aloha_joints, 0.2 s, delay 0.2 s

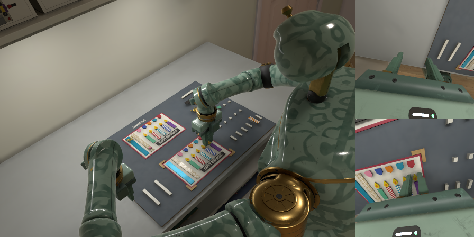R joints 61 34 -66 113 108 -128 131, 425 -135 23, 0 0 -100, -27 -96 0, 16. L joints 96 53 -90 104 121 -106 69, 494 270 109, 0 0 -100, -26 -96 0, 60. Torso joints 284. Base. Camera 35 591 893, 43 -60 -67, -85 -51 -8
[1.680, 0.932, -1.573, 1.818, 2.114, -1.853, 1.208, 0.54, 1.071, 0.588, -1.144, 1.979, 1.877, -2.240, 2.288, 0.14, 0.284, 0.000, 0.000, 0.000]

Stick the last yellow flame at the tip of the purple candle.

[1.679, 0.932, -1.573, 1.817, 2.114, -1.853, 1.206, 0.54, 1.076, 0.633, -1.139, 2.015, 1.897, -2.235, 2.283, 0.14, 0.284, 0.000, 0.000, 0.000]
